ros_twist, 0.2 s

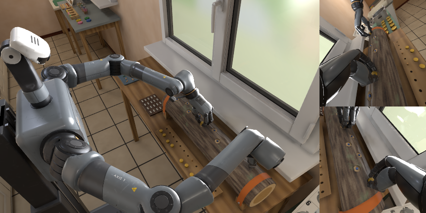R 661 -364 1033, -5 0 -100, 74 67 -4, 11, tips 17 33 124, 25 60 125, 6 61 125, -13 41 62. L 620 -87 1033, 6 0 -100, -39 92 -2, 11, tips 17 -32 124, 25 -59 125, 6 -60 125, -13 -40 62. Base. Camera 197 -682 1802, 26 69 -67, 90 -43 -10

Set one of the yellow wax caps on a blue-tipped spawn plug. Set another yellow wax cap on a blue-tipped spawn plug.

right_twist: {linear: {x: -0.002, y: -0.004, z: -0.009}, angular: {x: 0.00, y: 0.00, z: 0.00}}
right_gripper: {position: 0.000}
right_thumb: {thumb_x: 0.000, thumb_y: 0.000, thumb_z: 0.000}
right_index: {index_x: 0.000, index_y: 0.000, index_z: 0.000}
right_middle: {middle_x: 0.000, middle_y: 0.000, middle_z: 0.000}
right_ring: {ring_x: 0.000, ring_y: 0.000, ring_z: 0.000}
left_twist: {linear: {x: -0.001, y: -0.002, z: -0.009}, angular: {x: 0.00, y: 0.00, z: 0.00}}
left_gripper: {position: 0.000}
left_thumb: {thumb_x: 0.000, thumb_y: 0.000, thumb_z: 0.000}
left_index: {index_x: 0.000, index_y: 0.000, index_z: 0.000}
left_middle: {middle_x: 0.000, middle_y: 0.000, middle_z: 0.000}
left_ring: {ring_x: 0.000, ring_y: 0.000, ring_z: 0.000}
cmd_vel: {linear: {x: 0.000, y: 0.000}, angular: {z: 0.00}}
